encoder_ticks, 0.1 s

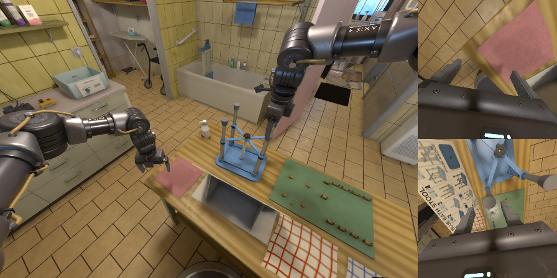R joints 121 25 -124 93 -72 27 101, 561 -259 344, -2 -4 -100, 78 -62 1, 58. L joints 84 26 -107 82 -70 -2 147, 563 228 107, 0 0 -100, 0 -100 0, 110. Torso joints 714. Base. Camera 132 -3 729, 71 -3 -71, -5 -100 0
3424,2338,637,3104,1231,2350,3198,58,3009,2339,835,2979,1246,2023,3717,110,714,0,0,2048

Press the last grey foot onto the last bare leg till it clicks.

3471,2381,668,3226,1212,2351,3270,58,3009,2339,835,2981,1246,2022,3718,110,714,0,0,2048
